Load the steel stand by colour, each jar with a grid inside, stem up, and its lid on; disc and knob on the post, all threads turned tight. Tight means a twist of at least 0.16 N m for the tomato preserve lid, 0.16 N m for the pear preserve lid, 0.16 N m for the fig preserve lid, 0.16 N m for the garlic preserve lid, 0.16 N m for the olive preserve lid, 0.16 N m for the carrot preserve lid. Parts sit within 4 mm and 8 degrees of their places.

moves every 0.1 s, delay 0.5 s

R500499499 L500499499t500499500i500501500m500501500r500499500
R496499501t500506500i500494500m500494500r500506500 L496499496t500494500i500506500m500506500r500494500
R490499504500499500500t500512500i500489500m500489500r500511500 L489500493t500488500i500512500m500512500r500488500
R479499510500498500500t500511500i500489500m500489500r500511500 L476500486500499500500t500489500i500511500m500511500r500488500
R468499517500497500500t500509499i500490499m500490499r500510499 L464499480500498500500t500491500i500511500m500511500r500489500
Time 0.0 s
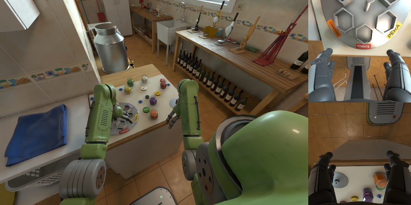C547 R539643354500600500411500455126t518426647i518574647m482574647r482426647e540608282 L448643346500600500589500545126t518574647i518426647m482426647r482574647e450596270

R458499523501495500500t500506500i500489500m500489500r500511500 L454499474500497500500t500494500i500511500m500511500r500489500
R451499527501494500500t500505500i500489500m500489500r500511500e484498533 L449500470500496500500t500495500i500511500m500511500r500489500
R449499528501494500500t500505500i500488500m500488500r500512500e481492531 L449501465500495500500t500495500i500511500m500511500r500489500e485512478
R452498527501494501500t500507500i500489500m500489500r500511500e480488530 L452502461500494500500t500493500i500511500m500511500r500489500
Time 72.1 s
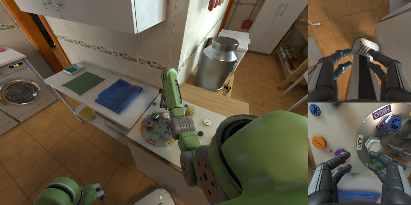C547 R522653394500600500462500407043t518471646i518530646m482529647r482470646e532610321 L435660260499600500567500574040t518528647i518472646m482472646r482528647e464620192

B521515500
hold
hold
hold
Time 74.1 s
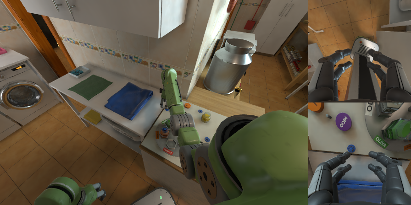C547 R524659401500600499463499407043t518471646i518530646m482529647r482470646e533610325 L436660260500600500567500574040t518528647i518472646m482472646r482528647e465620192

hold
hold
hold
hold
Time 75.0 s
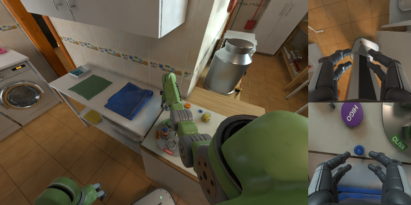C547 R525670407500600500466500406043t518471646i518530646m482529647r482470646e533609330 L436660259500600500567500574040t518528647i518472646m482472646r482528647e465620191

R499512499t500505500i500496500m500495500r500504500
R500507499501500500500t500505500i500496500m500495500r500504500
R500502499t500505500i500496500m500495500r500504500
Rt500505500i500496500m500495500r500504500
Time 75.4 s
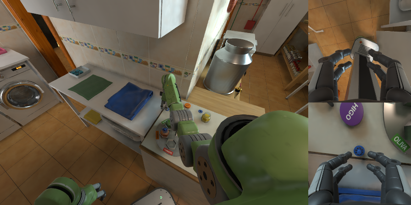C547 R524672407500600500466500406035t518475646i518527646m482525647r482473646e533610331 L436660259500600500567500574040t518528647i518472646m482472646r482528647e465620192

Rt500505500i500496500m500495500r500504500
Rt500504500i500496500m500495500r500504500
Rt500504500i500496500m500495500r500504500
Rt500504500i500496500m500495500r500504500
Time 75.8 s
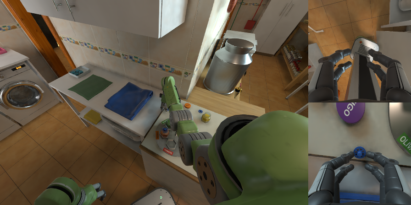C547 R524677407500600500466500406025t518481646i518522646m482520647r482478646e533610331 L436660259500600500567500574040t518528647i518472646m482472646r482528647e465620191

Rt500504500i500496500m500495500r500504500
R499499499t500505500i500496500m500495500r500504500
Rt500499500i500501500m500495500r500504501
Rt500499500m500495500r500504501
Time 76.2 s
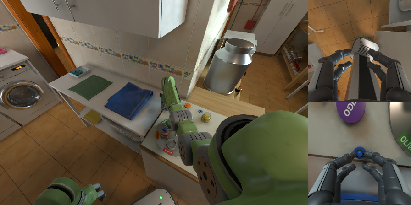C547 R524677408500600500466500406014t518487646i518518646m482514647r482482646e533611331 L436660259500600500567500574040t518528647i518472646m482472646r482528647e465620191

Rr500504501
Rr500506500
Rr500506500
Rt500505498i500494498m500493497r500507497
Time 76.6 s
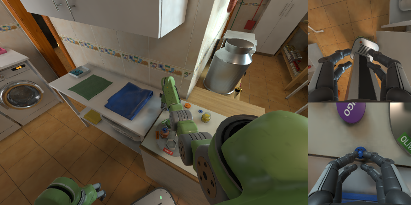C547 R524677408500600500466500406009t518491647i518516647m482508647r482487646e533611331 L436660259500600500567500574040t518528647i518472646m482472646r482528647e465620191

R500495499t500503500i500498500m500499499r500504499
R500489498t500501500i500501500m500498499
R500478495t500504498i500494498m500492496r500509496
R500467489500499500500t500508496i500487495m500485493r500516493
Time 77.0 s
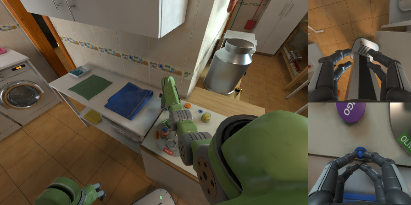C547 R524677408500600500466500406011t518489647i518517646m482505647r482491648e533611331 L436660259500600500567500574040t518528647i518472646m482472646r482528647e465620191

R500461478500498500500t500511495i500483493m500481491r500519490
R500461464500497500500t500510495
R501467451499496500500m500482491
R501476443499496500500i500485494
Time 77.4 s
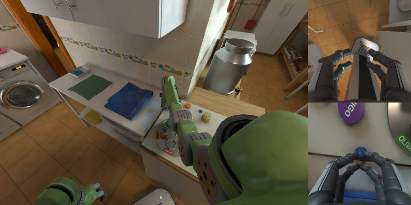C547 R524674407500600500466500406010t518491647i518517646m482506647r482493648e533610330 L436660259500600500567500574040t518528647i518472646m482472646r482528647e465620191

R501485442498495500500
R501490445498495500500
R501493454498496500500
R500496465499496500500
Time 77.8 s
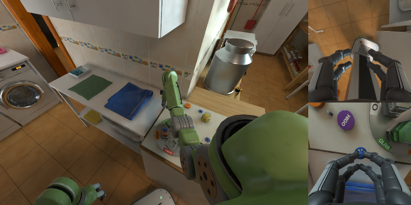C547 R524659397500600502469502405006t518492646i518514646m482504647r482494647e533612323 L436660259500600500567500574040t518528647i518472646m482472646r482528647e465620191

R500500477
R500503487498498499500
R500504493t500508496i500487495m500485492r500516492
Rt500504498i500492497m500490495r500511495e502483492
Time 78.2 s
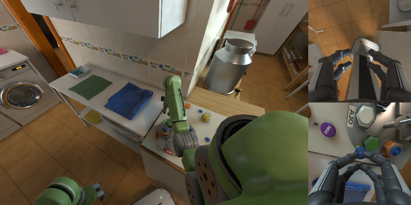C547 R525653375500600502475501403006t518492646i518514646m482504647r482494647e535616305 L436660260500600500567500574040t518528647i518472646m482472646r482528647e465620192

Rt500503499i500494498m500491496r500509496e502484493
hold
Rt500505498
R501500500
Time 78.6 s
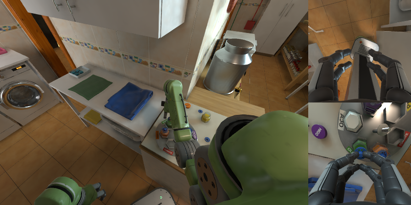C547 R525653367500600501478501402006t518492646i518514646m482504647r482494647e536616295 L436660260500600500567500574040t518528647i518472646m482472646r482528647e465620192

R501502501
R501505501
R500507501e501503499
R500508500e501502498
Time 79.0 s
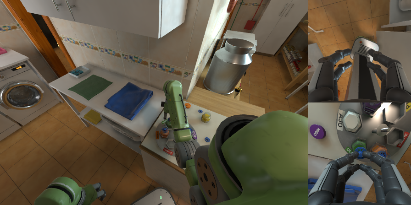C547 R525653366500600500478500402007t518491646i518514646m482505647r482493647e536616295 L436660260500600500567500574040t518528647i518472646m482472646r482528647e465620192

R500508499e501502498
R500506499e501502498
R500503499501500501500e501500498
R500501499e501499498
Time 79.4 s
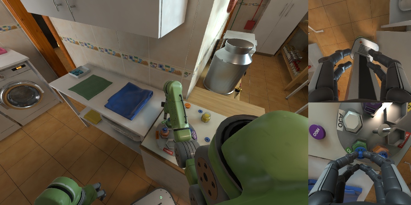C547 R525655367500600500478500402007t518491646i518514646m482505647r482493647e536617295 L436660260500600500567500574040t518528647i518472646m482472646r482528647e465620192

Re500499499
hold
hold
Rt500502499i500497499m500495498r500505498
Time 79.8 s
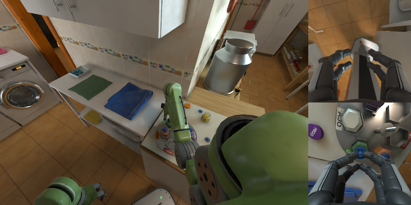C547 R525658367500600500478500402007t518491646i518514646m482505647r482493647e536618295 L436660260500600500567500574040t518528647i518472646m482472646r482528647e465620192

R500499499t500499500i500499500m500499500r500501500
Ri500501500m500501500r500499500
Rt500499500i500502500m500502500r500499500
Rt500498500i500503500m500502500r500498500
R500498499t500497500i500503500m500503500r500497500
R500497499t500492500i500509500m500512499r500489499
R501496499t500487500i500514500m500517499r500484499
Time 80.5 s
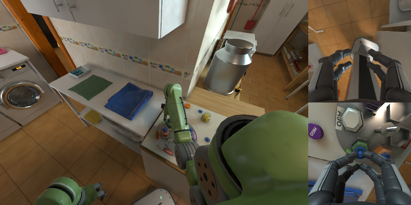C547 R525659367499600500478500402009t518490647i518515646m482506647r482492648e536618294 L436661260500600500567500574040t518528647i518472646m482472646r482528647e465620192

R504493501t500487500i500514500m500517499r500484499
R509490504i500508500m500511500
R521492511i500502500
R535495518500502500500i500498500
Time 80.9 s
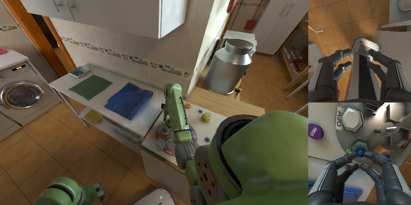C547 R525658367499600500478500402015t518487647i518518646m482509647r482490648e536618294 L436661260500600500567500574040t518528647i518472646m482472646r482528647e465620192

R547500524500503500500i500496500
R553502528500504499500
R555504529500506499500
R556504529501508499500
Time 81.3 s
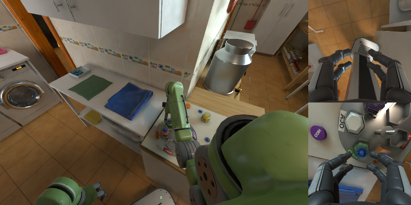C547 R527655368499600501478500402042t518473647i518532646m482526646r482474646e536616295 L436661260500600500567500574040t518528647i518472646m482472646r482528647e465620192

R556505529501509500500
R556506529501510500500
R555507529501510499500
R554510528501510499500
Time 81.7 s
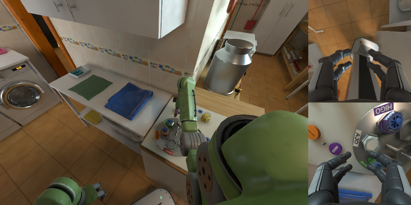C547 R546656379500600500474500403040t518473647i518529646m482527646r482472646e541614303 L436661260500600500567500574040t518528647i518472646m482472646r482528647e465620192

R549513526501509499500
R542516522502508499500
R529517515502507499500
R517517508502506499500
